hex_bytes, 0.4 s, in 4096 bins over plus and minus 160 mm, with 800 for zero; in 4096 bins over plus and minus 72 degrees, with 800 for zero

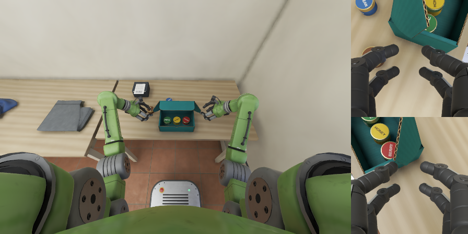R 185 587 433, -52 77 37, 47 -11 88, 30, tips 19 -23 147, 18 23 147, -18 22 147, -18 -23 147. L -177 610 439, 55 79 26, 34 7 -94, 31, tips 18 24 147, 18 -23 147, -18 -23 146, -18 23 146. Base. Head 0 56. Camera 730, 0 83 56, 100 0 0

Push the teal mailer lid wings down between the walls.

98F7A36BA6B06AB8EBC29800800800800800800800800800800800800A4383264193E6C0716C2C8037F1803800800800800800800800800800800800800800800
